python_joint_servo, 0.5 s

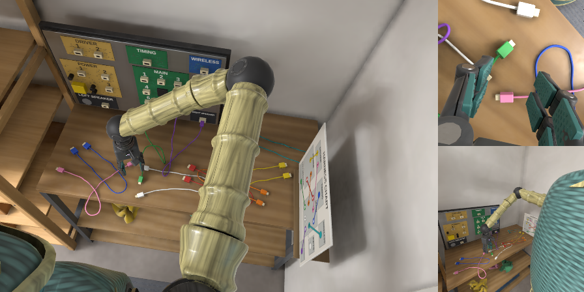R joints 100 28 47 107 -88 -52 -113, 646 -96 835, -7 -1 -100, -10 99 0, 55. Torso joints 760. Camera 33 -214 1954, 49 -17 -85, -21 -98 8
arm.servo_j([1.747, 0.495, 0.816, 1.870, -1.534, -0.915, -1.965])
arm.gripper.move(0.055)
torso.move(0.760)

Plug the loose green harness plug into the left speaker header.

arm.servo_j([1.726, 0.510, 0.780, 2.007, -1.995, -0.966, -1.208])
arm.gripper.move(0.030)
